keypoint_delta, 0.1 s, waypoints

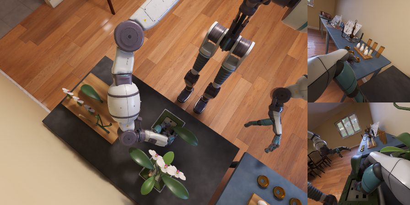R 94 997 188, 61 57 55, 70 -5 -71, 14, tips 22 35 153, 22 86 155, 9 54 92. L 558 1016 142, -66 62 -44, -55 0 83, 119, tips 21 22 147, 30 -138 149, 6 -138 150. Base. Camera 1147, 0 95 32, 100 0 0

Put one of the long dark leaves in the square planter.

R480470480503500497497500503t500500500i501496500m500500500 L500500500499499501499501501t500500500i500500500m500500500 B500500500
